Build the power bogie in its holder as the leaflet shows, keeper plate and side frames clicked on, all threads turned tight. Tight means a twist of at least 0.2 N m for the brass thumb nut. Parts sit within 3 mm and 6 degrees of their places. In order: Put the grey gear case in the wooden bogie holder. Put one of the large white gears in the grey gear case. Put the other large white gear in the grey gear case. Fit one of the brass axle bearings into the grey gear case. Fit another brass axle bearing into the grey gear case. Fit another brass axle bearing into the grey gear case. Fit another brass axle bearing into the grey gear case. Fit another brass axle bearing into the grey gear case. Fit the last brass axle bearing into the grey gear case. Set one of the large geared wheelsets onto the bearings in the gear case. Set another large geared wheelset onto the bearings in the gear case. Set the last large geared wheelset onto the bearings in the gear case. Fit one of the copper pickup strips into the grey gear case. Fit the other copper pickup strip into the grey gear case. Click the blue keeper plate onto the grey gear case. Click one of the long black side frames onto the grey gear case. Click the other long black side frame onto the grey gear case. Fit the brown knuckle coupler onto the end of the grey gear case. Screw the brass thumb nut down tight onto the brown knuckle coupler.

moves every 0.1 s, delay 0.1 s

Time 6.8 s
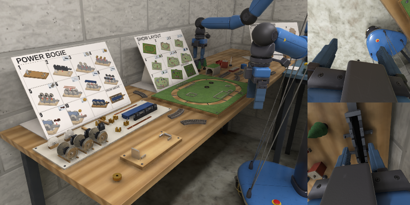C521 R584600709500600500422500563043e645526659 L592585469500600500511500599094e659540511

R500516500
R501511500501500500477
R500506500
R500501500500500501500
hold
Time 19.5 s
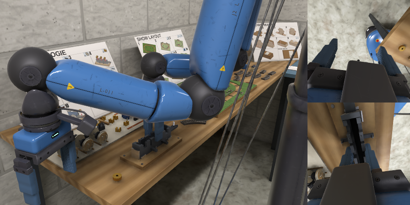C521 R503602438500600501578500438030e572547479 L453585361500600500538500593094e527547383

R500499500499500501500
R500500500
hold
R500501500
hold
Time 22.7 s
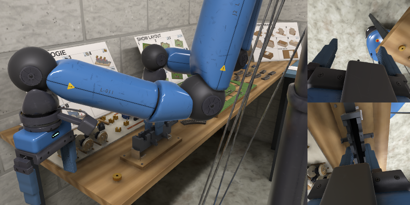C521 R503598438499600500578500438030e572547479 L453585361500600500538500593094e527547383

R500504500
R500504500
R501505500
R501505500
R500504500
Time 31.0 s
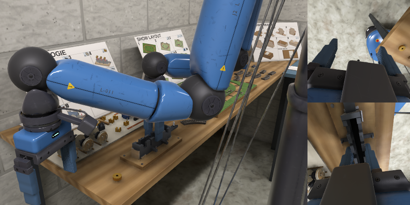C521 R503602438499600499578500438030e572547480 L453585361500600500538500593094e527547383

R500483500 L499503506500498500500
R501473502500499500500 L497505512500496500460
R503468506500498499500 L495505520500492500460
R506471513500496499500 L494505530500487500460
R509484523500493500500 L491506541500483500500
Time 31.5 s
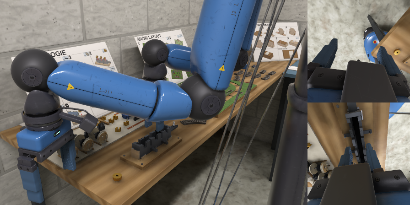C521 R504592439499600499579500439034e572547480 L452587366500600500531500595094e528547384

R513497534500490500500 L489506549500481500460
R518501545501488500500 L488505555500478500460
R521500553501485500506 L487505558501477500461
R524500559500483500500 L486505559501476501500
R526501562500482499500 L486505559501476501500
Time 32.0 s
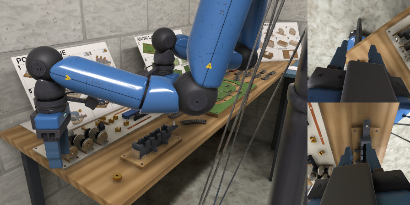C521 R512588460499600499590500457034e585548487 L446591393501600499493501600043e524546388

R526500564501481500500 L486505559501476500500
R525500564501481500500 L486505559501476500500
R525501564502481500500 L486505559501476500500
R525501564502481500500 L486505558501477500500
R526500564501481500500 L487505554500478501500
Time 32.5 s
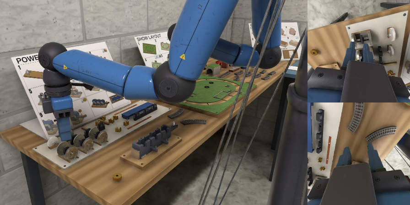C521 R526588494499600499600500491040e604546484 L439594426501600499450501586018e513542399

R525500565501481500500 L488504547500481501500
R525500565502482499500 L490501538501485500500
R525500563502482499500 L493501529501488500500
R523500559502483499500 L495506519501492501500
R520500553502485499500 L497508510501496501500
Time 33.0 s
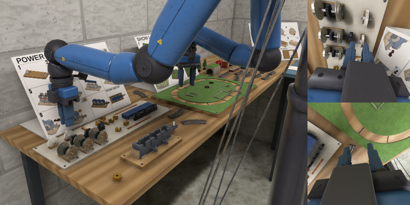C521 R542588532499600499596501529040e594547476 L433596451500600499423501564018e502535411

R517499543501488500500 L499505503
R513498532501491500500 L500501501
R508496521501494499500 L501500500500500500500
R505495512501496499500
R502497506 L500499499
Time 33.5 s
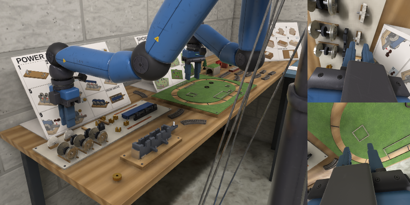C521 R549587550500600499589501545040e587548482 L433598453500600500422500562018e502534412

R500499502
hold
hold
L500505499500497500500
L500511499500495500500
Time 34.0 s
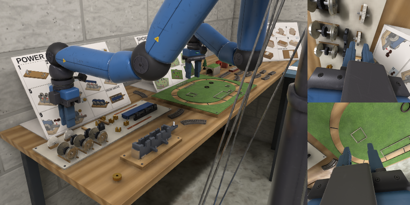C521 R550586551500600500588500547040e586548483 L433599452500600500421500562018e502534412

L500512499
L500509500500499500482
hold
L500501500
hold
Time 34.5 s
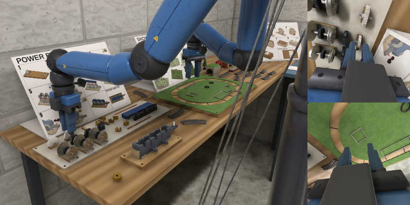C521 R550586551500600500588500547040e586548483 L433603452500600500419500559018e501534412

hold
hold
L500497500
L500486500
L501472499
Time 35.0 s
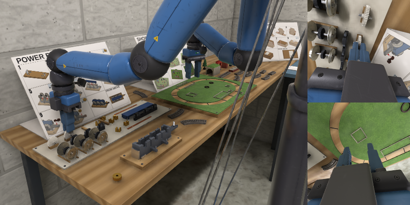C521 R550586551500600500588500547040e586548483 L433602452500600500419500559005e501534412

L505461498
L510459497
L519474495500501499500
L528491492
L539499489
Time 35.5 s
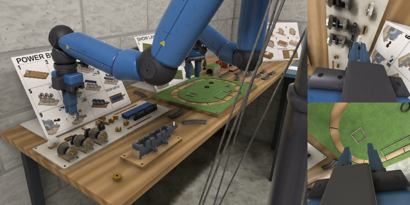C521 R550586551500600500588500547040e586548483 L439586450500600500419500559005e505537410

L548500487500501500500
L554501485
L559501483500501499500
L561500483
L560500483499501499500
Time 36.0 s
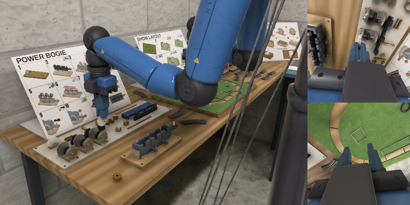C521 R550586551500600500588500547040e586548483 L470585441500600501420499560005e533547395

L556501484
L551501486500501499500
L541501488
L532502490
L522509494
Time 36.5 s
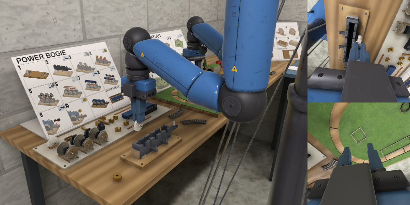C521 R550586551500600500588500547040e586548483 L495586434500600500421500561005e551548380

L513516497500501500500
L506518499
L502515500
L500508500
hold
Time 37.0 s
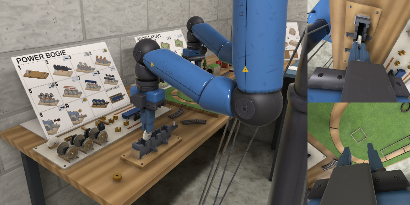C521 R550586551500600500588500547040e586548483 L499593433500600500422500562005e554547376

L500500500
hold
L500500500
L499501500
L499503500
L500504500
L500505500
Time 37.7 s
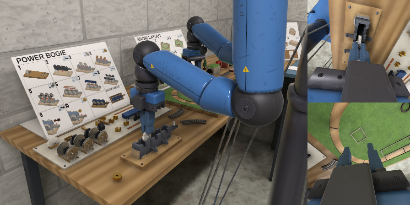C521 R550586551500600500588500547040e586548483 L499594433500600500422500562005e554547376

L500505500
L500505500
L500505500
L500505500
L500505500
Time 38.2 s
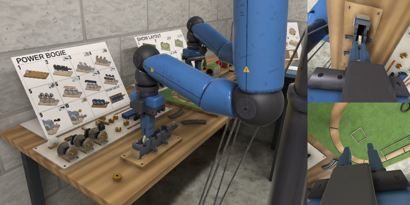C521 R550586551500600500588500547040e586548483 L499597433500600500422500562005e554547376

L500505500
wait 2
L500500500
hold
L500500500499500500510
L500500500499500500507
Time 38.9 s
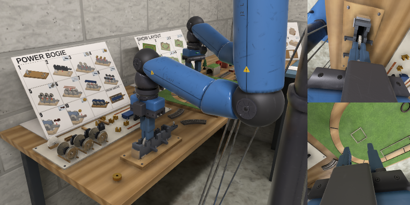C521 R550586551500600500588500547040e586548483 L499599433500600500422500562005e554547376

L500500500500500500500
hold
L500498499
L500489499
L500481500
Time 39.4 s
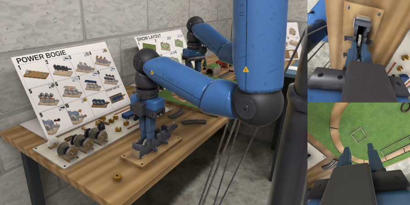C521 R550586551500600500588500547040e586548483 L499599433500600499422501562012e554547376

L495486501
L489495501
L479500502
L468500503500500500506
L455500504
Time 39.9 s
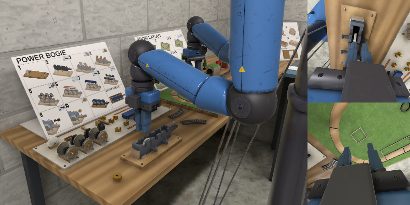C521 R550586551500600500588500547040e586548483 L494594433500600499422501562012e551548380

L446500504
L438499504
L433499505
L431500505
L431500505
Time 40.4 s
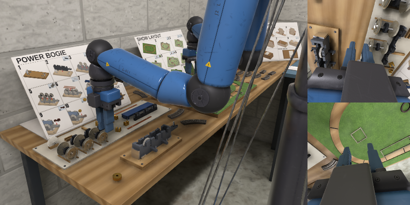C521 R550586551500600500588500547040e586548483 L459594436501600500422501562018e524546398

L435499505
L441499504
L452502503
L464505503
L476510502
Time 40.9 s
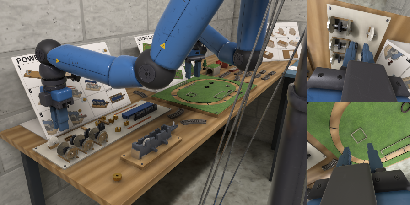C521 R550586551500600500588500547040e586548483 L430594438501600499422501562018e502536406

L486512502
L494508501
hold
hold
hold
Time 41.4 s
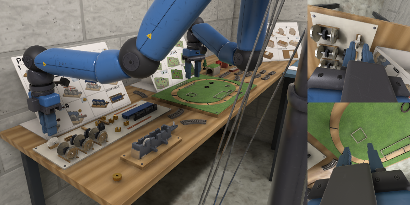C521 R550586551500600500588500547040e586548483 L422598439500600499422501562018e495532408

L501506500
L501512500501501500500
L501512500
L501508500500500500482
L500504500
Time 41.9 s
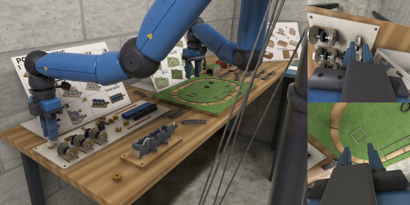C521 R550586551500600500588500547040e586548483 L423602439500600500422500563018e495532408

L500501500
hold
hold
hold
L500498500
L500486500
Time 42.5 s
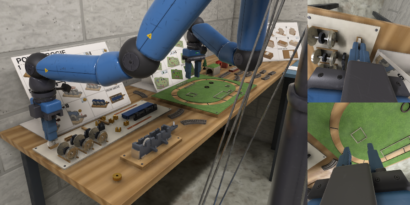C521 R550586551500600500588500547040e586548483 L423603439500600500422500563005e495532408

L501473500
L505462500
L511459500
L520473501
L530491502
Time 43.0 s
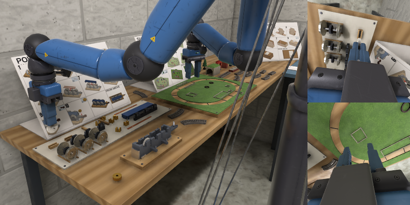C521 R550586551500600500588500547040e586548483 L425588439500600500422500563005e498534407

L541499502
L550500502
L557501503
L562501504
L564500503
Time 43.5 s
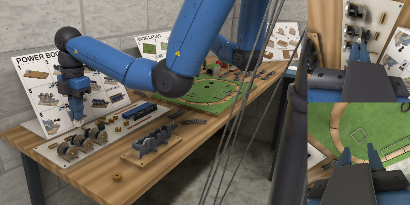C521 R550586551500600500588500547040e586548483 L448586440500600500422500563005e517543402

L564500503
L564501503
L563501503
L559501503
L553501503
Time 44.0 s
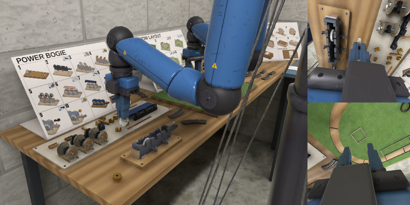C521 R550586551500600500588500547040e586548483 L483586442499600500422500563005e541548390

L544501503
L534502502
L523509501
L514516501
L506517501
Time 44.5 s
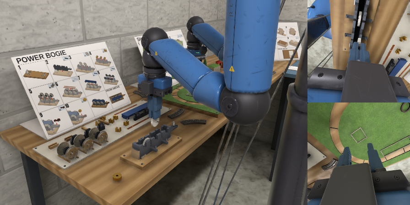C521 R550586551500600500588500547040e586548483 L506588442500600500422500563005e550548378

L502515501
L500509500
hold
hold
hold
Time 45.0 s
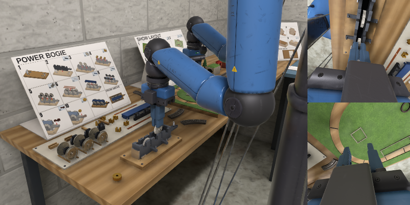C521 R550586551500600500588500547040e586548483 L507594442500600500422500563005e550547377

L500500500
L500502500500499500500
L500504500
L500504500
L500505500
L500505500
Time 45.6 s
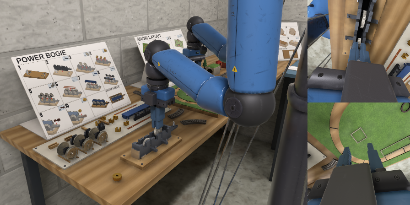C521 R550586551500600500588500547040e586548483 L506595443500600500421500562005e550547377

L500505500
L500505500
L500505500
L500505500
L500504500
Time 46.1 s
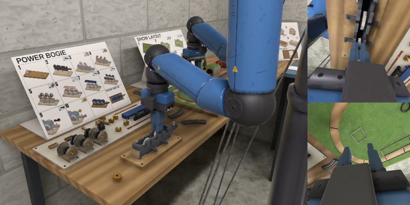C521 R550586551500600500588500547040e586548483 L506598443500600500421500562005e550547376

hold
hold
hold
L500500500500500500510
L500500500500500500507
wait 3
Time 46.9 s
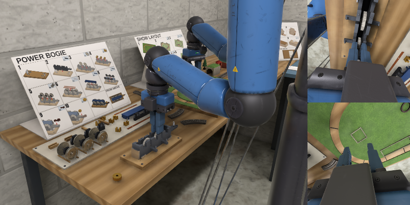C521 R550586551500600500588500547040e586548483 L506599443500600500421500562015e550547376

hold
L500494500
L500485500
L499485502
L496492506
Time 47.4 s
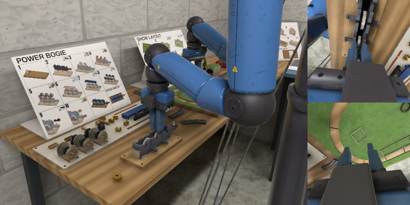C521 R550586551500600500588500547040e586548483 L506596443500600500421500562012e550547377

L490498512500500500508
L483500520
L476500530
L469500539500501500500
L464500544
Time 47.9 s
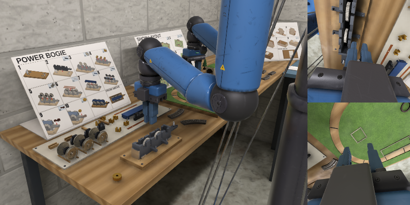C521 R550586551500600500588500547040e586548483 L498594454500600500422500562014e540548392

L463499545
L467505540
L473517532
L481522523
L489519515
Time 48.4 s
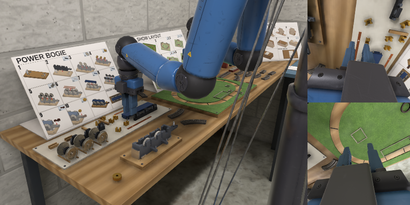C521 R550586551500600500588500547040e586548483 L481598474501600500422501563020e527544409

L495513507
L498506502
hold
hold
hold
